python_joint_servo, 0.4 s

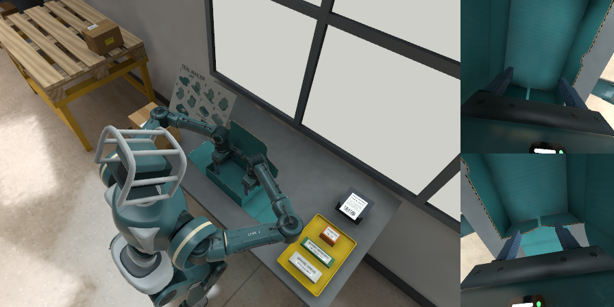R joints 90 37 -90 104 90 -89 -22, 445 -128 85, 1 1 -100, 100 -1 1, 68. L joints 86 28 -87 99 90 -85 -18, 446 50 82, 0 -14 -99, -100 -1 0, 92. Torso joints 301. Base. Camera -117 -547 1234, 43 44 -79, 70 -71 -1
right.servo_j([1.567, 0.644, -1.579, 1.817, 1.564, -1.549, -0.384])
right.gripper.move(0.068)
left.servo_j([1.505, 0.484, -1.517, 1.731, 1.565, -1.476, -0.322])
left.gripper.move(0.092)
torso.move(0.301)
base.move(0.000, 0.000, 0.000)

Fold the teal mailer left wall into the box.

right.servo_j([1.554, 0.645, -1.590, 1.816, 1.545, -1.534, -0.382])
left.servo_j([1.600, 0.713, -1.514, 1.865, 1.630, -1.590, 0.088])
left.gripper.move(0.097)
torso.move(0.300)
